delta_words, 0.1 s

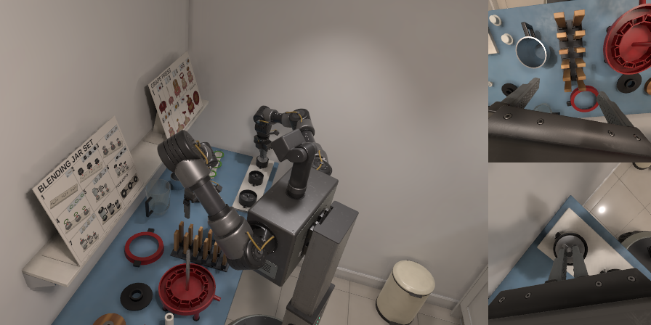R 244 1277 1785, 14 98 11, 63 0 -77, 13. L -76 1094 1129, 0 100 0, -56 0 -83, 110. Base. Camera 1364, 6 60 80, 99 -10 0

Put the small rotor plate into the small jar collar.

R down 13 tipaway 0 close 13 L right 0 B500500500
